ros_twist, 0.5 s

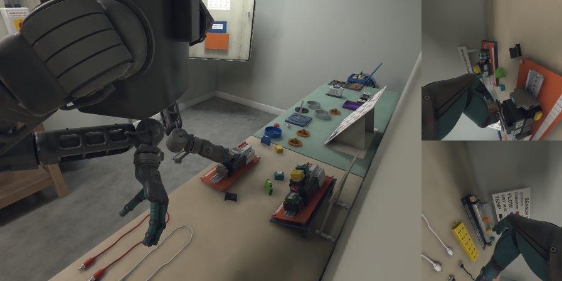R 34 -193 214, -34 -61 -72, 89 -45 -4, 96, tips 15 -12 123, 21 106 124, 4 106 125, -13 107 122. L 157 291 116, 39 79 -47, -90 44 0, 12, tips 15 -28 124, 16 -64 125, 7 -45 62, -10 -43 56. Base. Camera 284 -536 687, -19 84 -51, 97 24 2

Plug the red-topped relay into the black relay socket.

right_twist: {linear: {x: 0.000, y: 0.000, z: 0.000}, angular: {x: 0.00, y: 0.00, z: 0.00}}
right_gripper: {position: 0.096}
right_thumb: {thumb_x: 0.000, thumb_y: 0.000, thumb_z: 0.000}
right_index: {index_x: 0.000, index_y: 0.000, index_z: 0.000}
right_middle: {middle_x: 0.000, middle_y: 0.000, middle_z: 0.000}
right_ring: {ring_x: 0.000, ring_y: 0.000, ring_z: 0.000}
left_twist: {linear: {x: -0.003, y: 0.004, z: -0.034}, angular: {x: 0.06, y: -0.03, z: 0.00}}
left_gripper: {position: 0.000}
left_thumb: {thumb_x: 0.000, thumb_y: 0.000, thumb_z: 0.000}
left_index: {index_x: 0.000, index_y: 0.000, index_z: 0.000}
left_middle: {middle_x: 0.000, middle_y: 0.000, middle_z: 0.000}
left_ring: {ring_x: 0.000, ring_y: 0.000, ring_z: 0.000}
cmd_vel: {linear: {x: 0.000, y: 0.000}, angular: {z: 0.000}}
